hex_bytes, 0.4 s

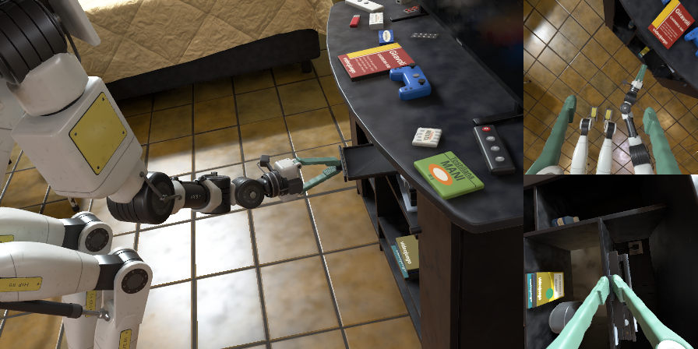R 33 875 1242, 89 14 43, 12 -99 6, 5. L -209 353 1340, 5 100 3, 64 0 -77, 124. Camera 1254, -10 57 81, 98 18 0

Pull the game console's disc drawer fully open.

83F7F078E800800800FF3800800800800800800000
